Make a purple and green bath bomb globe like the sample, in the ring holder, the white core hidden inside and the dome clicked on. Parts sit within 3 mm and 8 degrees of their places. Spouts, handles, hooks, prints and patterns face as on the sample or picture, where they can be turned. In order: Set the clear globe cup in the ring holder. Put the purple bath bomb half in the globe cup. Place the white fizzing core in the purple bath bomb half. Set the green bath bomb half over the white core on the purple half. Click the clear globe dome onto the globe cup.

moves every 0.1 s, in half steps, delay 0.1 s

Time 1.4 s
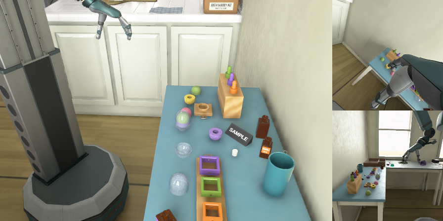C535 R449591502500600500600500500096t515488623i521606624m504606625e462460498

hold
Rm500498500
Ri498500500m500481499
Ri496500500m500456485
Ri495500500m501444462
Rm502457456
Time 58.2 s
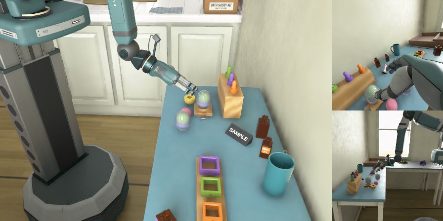C535 R518620459572562532541500409067t515506625i521588626m504588626e452503472

hold
hold
hold
hold
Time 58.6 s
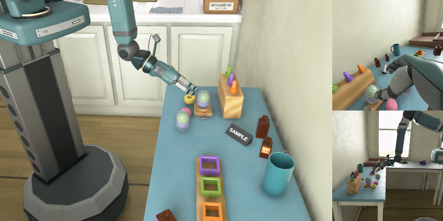C535 R518620459572562532541500409067t515506625i521588626m504588626e452503472

hold
hold
hold
hold
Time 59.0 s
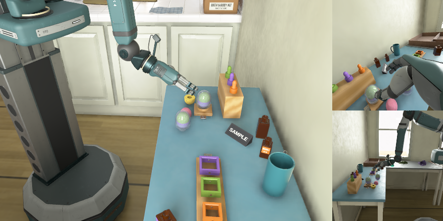C535 R518620459572562532541500409067t515506625i521588626m504588626e452503472

done
